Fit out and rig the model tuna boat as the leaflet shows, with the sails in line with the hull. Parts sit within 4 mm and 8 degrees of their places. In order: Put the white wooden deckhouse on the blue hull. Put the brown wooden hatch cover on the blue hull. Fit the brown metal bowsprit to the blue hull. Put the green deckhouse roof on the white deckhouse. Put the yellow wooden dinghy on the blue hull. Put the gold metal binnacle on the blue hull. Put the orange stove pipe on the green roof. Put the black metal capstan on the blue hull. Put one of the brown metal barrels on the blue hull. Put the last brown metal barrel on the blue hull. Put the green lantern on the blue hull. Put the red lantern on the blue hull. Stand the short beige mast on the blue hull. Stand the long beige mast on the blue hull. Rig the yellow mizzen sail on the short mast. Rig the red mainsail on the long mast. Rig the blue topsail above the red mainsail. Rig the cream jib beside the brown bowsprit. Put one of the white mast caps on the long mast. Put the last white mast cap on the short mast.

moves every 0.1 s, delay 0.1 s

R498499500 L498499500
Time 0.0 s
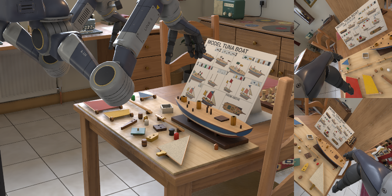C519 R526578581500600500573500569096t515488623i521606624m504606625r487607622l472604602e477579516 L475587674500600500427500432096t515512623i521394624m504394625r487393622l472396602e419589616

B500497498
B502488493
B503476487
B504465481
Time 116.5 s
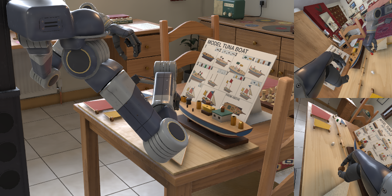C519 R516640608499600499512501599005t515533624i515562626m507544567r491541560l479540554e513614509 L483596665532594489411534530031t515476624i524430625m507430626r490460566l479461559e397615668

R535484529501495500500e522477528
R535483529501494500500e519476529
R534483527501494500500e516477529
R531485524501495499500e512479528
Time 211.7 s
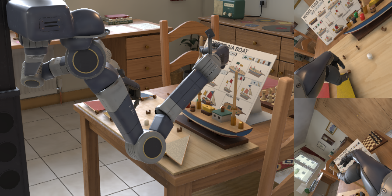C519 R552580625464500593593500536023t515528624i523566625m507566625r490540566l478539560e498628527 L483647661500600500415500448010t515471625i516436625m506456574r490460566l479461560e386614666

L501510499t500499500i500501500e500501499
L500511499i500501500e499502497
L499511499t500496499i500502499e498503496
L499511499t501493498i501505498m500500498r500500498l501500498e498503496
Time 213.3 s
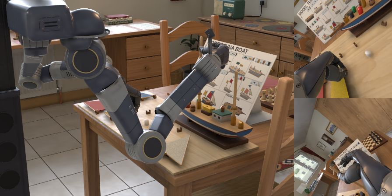C519 R552580625464500593593500536023t515528624i523566625m507566625r490540566l478539560e498628527 L484655661500600500415500448000t515461625i516444626m506456574r490460566l479461560e385616664

Lm500500497r500500497l500500497
Lt500493498i501506498m500500497r500500497l501500497
Lm500500497r500500497
Lm500500497r500500497l501499498
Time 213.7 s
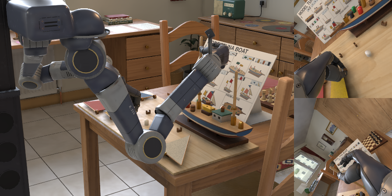C519 R552580625464500593593500536023t515528624i523566625m507566625r490540566l478539560e498628527 L484655661500600500415500448000t515460624i516445625m506456572r490460563l479461557e385616664

Lt501494498m500500497l500499498
hold
R497499499 Lm500500497r500499498l500499498
R488499497501497497500 L499497499
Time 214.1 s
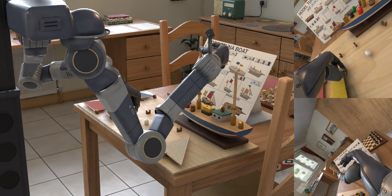C519 R552580625464500593593500536023t515528624i523566625m507566625r490540566l478539560e498628527 L484655661500600500415500448000t515460624i516445625m506456568r490460561l479460555e385616664

R477499495502493493500 L499493500
R467499493502490489500 L499487500
R460499492503489487500 L499482498
R456498492503488486500 L500477497500502498500
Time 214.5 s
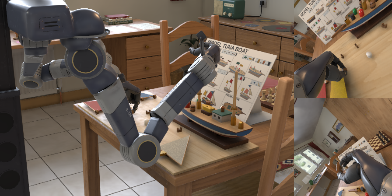C519 R541580623454503589588488546023t515528624i523566625m507566625r490540566l478539560e494630526 L483651661500600500415500448000t515460624i516445625m506456566r490459559l479459553e385615665

R456498492503487486500 L500474496499506496500
R456498492503486486500 L499478494498511495500
R456498492503487486500 L499484492497514493500e482489503
R456498492502487486500 L499488491497515491500e479489500
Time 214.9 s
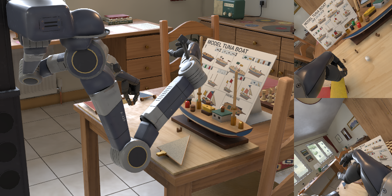C519 R521580620440510579573468560023t515528624i523566625m507566625r490540566l478539560e487633525 L484641659506600497409504458000t515460624i516445625m506456566r490459559l479459553e383612667

R456498492502487486500t500501500i500501500 L499489491497516491500
R458499493503487487500i500500501 L500490491496516491500
R461500494503487487500e500500498 L500490492496516491500
R469503497503487486500i500499500 L499490492496516491500
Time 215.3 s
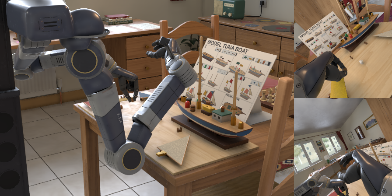C519 R502580616429521567553453571023t515528624i523567626m507566625r490540566l478539560e483635524 L484637655518598489403515480000t515460624i516445625m506456566r490459559l479459553e375607667

R479506500503487486500t500499500 L499489491496516491500
R489509504502487486500 L500490491497515491500
R498511508502487486500 L501490492497515491500
R508515512503487486500 L501490492496516492500
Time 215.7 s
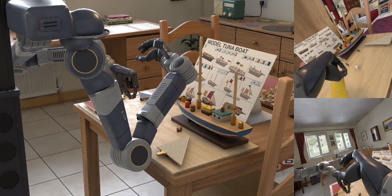C519 R494584617423535554527442577023t515528624i523566625m507566625r490540566l478539560e488633525 L484632651527594480404528502000t515460624i516445625m506456566r490459559l479459553e369602668

R516518515503488487500t500501500 L500489492496516492500
R524520518503488487500 L500489490497516491500
R529522519502488486500 L500490490497516491500
R531522519502488486500 L501490491496516491500e511511498
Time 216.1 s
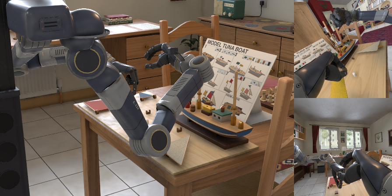C519 R503593624422549540499436577022t515528624i523566625m507566625r490540566l478539560e501626531 L485628648532589468411540522000t515460624i516445625m506456566r490459559l479459553e370604667

R528521518503489487500 L501490491496516491500
R514518514502493491500 L500490491497516491500
R500513509501497496500 L500490491497516491500
R495507504 L500489491497516491500
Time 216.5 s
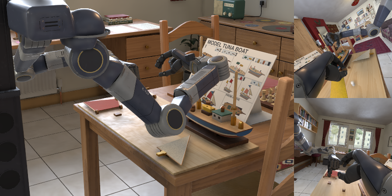C519 R512602631426559531479435573022t515528624i523566625m507566625r490540566l478539560e512615540 L486623644534582455425553540000t515460624i516445625m506456566r490459559l479459553e375609666

L501489491497516491500
L502490491497516492500
L502490491496516492500e522500509
L501490491496516491500e522498509
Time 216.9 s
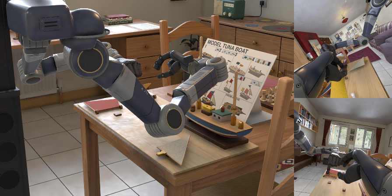C519 R511603632426560531479435573022t515528624i523566625m507566625r490540566l478539560e512615541 L486618640532575443444564553000t515460624i516445625m506456566r490459559l479459553e383612668

L501490491497516491500
L502490491497516492500
L502490491497515492500
L501491492497514492500
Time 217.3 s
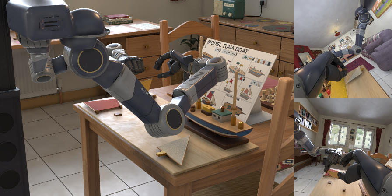C519 R511603632426560531479435573022t515528624i523566625m507566625r490540566l478539560e512615541 L487614636527568432467573560000t515460624i516445625m506456566r490459559l479459553e393611671

L501493493498512493500
L501495495499507496500
hold
hold
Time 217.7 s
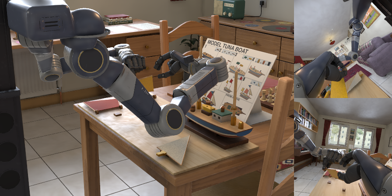C519 R511603632426560531479435573022t515528624i523566625m507566625r490540566l478539560e512615541 L487611634522564427482577562000t515460624i516445625m506456566r490459559l479459553e401610673

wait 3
R500500498 L500500498
hold
L499500498
L499500499
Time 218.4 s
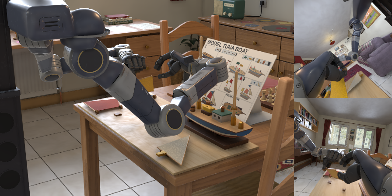C519 R511603631426560531479435573022t515528624i523566625m507566625r490540566l478539560e512615541 L487611634522564427482577562000t515460624i516445625m506456566r490459559l479459553e401610673

hold
R499500499500501499500
R495502496501504499500
R491505493503507499500m500499500
R488507495503507499500t501505499i500498499m500497499r500500499l500500499
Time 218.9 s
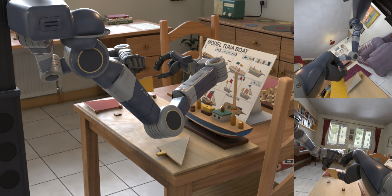C519 R510604631428560534480435573022t515528624i523566625m507566625r490540566l478539560e510617540 L487612634522564427482577562000t515460624i516445625m506456566r490459559l479459553e401610673

R488507500502505499500t500503500i500497500m500497500r499500500l501500500
R488508504t500503500i500499500m500499500r500500499
R488509505i500499500m500498500r500500501
R488509505t500501500r501500500
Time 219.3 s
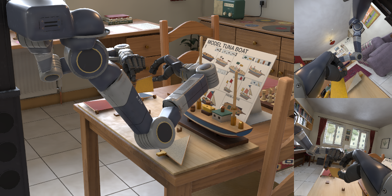C519 R506607631431560541485433573017t515532624i523563625m507563625r490540566l479539559e504623536 L487612633522564427482577562000t515460624i516445625m506456566r490459559l479459553e401610673

R490508504t500506498i500497499m499496499r500500498l500501498
R494504502t500501500i500501500m499500500r499500500l500501500
Rt500504499i500499500m500499500r500500499l500500499
Rt501506499i500498500m500497499r500500497l500500498
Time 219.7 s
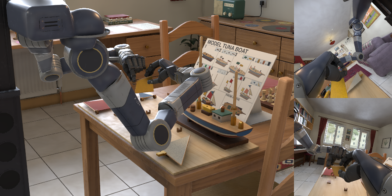C519 R502610633431560541485433573011t515535623i523562624m506561625r490540565l479540558e502625536 L487612634522564427482577562000t515460624i516445625m506456566r490459559l479459553e401610673

Rt500500501i500499501m500498501r500500501l500500501
Rt499500502i500497501m500497501l500500502 Lt502494498r500499500
Rt499500502i500496501m500497501
R499500499t500504500i500494500m500495500
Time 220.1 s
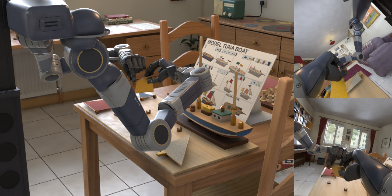C519 R502610634431560541485433573008t515536624i524561626m506559625r490540565l479539559e502625536 L487612634522564427482577562000t515460624i516445625m506456566r490459559l479459553e401610673

Rt500506500i500493500m500495500
Rt500504500i500493500m500494500
Rt500505499i500498499m500498499
Rt501510496i499497498m500497497r500500498l500500498
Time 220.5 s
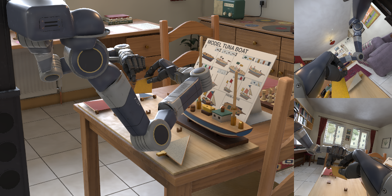C519 R502610634431560541485433573001t515538626i524555627m506554627r490540566l478539560e502625536 L487612634522564427482577562000t516460624i516445625m506456566r490458559l479459553e401610673

Rt502514494i499497497m500496496r500500497l501500497
Rt501512496r500500497
Rt501510497i499495498r500500497l501501497
Rr500500497
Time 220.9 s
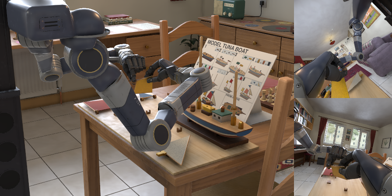C519 R502610634431560541485433573000t515540624i524555625m507555625r490540563l479539557e502625536 L487612634522564427482577562000t516460624i516445625m506456566r490458559l479459553e401610673

hold
Rt501510496r500500497l500500498 Lt500496499i500504499
Lt500499500i500502500
Lt500501500i500499500
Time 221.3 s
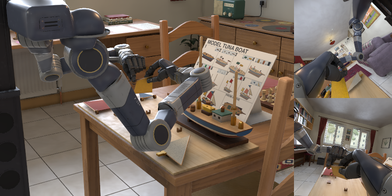C519 R502610634431560541485433573000t515540625i524555625m507555625r490540560l479540555e502625536 L487612634522564427482577562000t516460624i516445625m506456566r490458559l479459553e401610673

Rr500501498l500501498 Lt500502500i500498500
Lt501503500i500496500
Lt501504500i500495500
Rt502510497r500501499l500501499 Lt500508500i499492500m500501503r500500502l500501502
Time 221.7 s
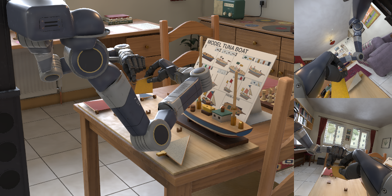C519 R502610634431560541485433573000t515540624i524555625m507555625r490541558l478541552e502625536 L487612634522564427482577562000t516462625i516443626m506456566r490458559l479459553e401610673

Lt499507500i499495500m500502504l500500503
Li499497500m500502504
Rm499495498r500501499 Lm500500502r500500502l500500503
L499499499m500500502l500500502
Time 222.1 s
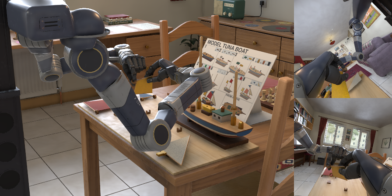C519 R502610634431560541485433573000t515540624i524555625m507555625r490542557l478542551e502625536 L487612634522564427482577562008t516470625i515436625m506458570r490458561l478459556e401610673

L498496502m500500502r500500502
L497493506m500500502r499500502l500501501e500493506
L496490511
L496488513m500499501r500500502
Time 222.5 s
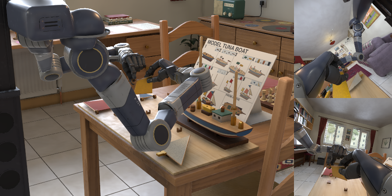C519 R502610634431560541485433573000t515540624i524555625m506555625r490542556l478542551e502625536 L487610635522564427482577562009t515471625i515436626m507458572r490458563l478460558e401609674

L495486513m500499501r500501501l501500501
L495487512r500501501l501500501
L497492507m500499501r500501501
hold
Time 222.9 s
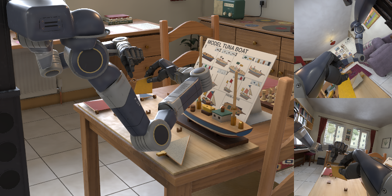C519 R502610634431560541485433573000t515540624i524555625m506555625r490542556l478542551e502625536 L485605641522564427482576562009t515471625i515436626m507457573r490459565l479460559e400606676

L500499499
hold
R501498497 L501498499
R505493491498503501500e503499492 L509493501500498500500
R511488484496507502500 L519485504500496500500
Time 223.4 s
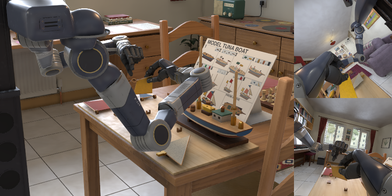C519 R502610633431560541485433573000t515540624i524555625m506555625r490542556l478542551e502625536 L485604642522564427482577562009t515471625i515436625m507457574r490460566l479460559e401606676

R518482476494511502500 L529478506500494500500e519484510
R522478470493513502500 L536473507500492500500e522481511
R523475467492514503500 L541474509500489500500
R524475466492515504500 L545479510500487500500e527494500
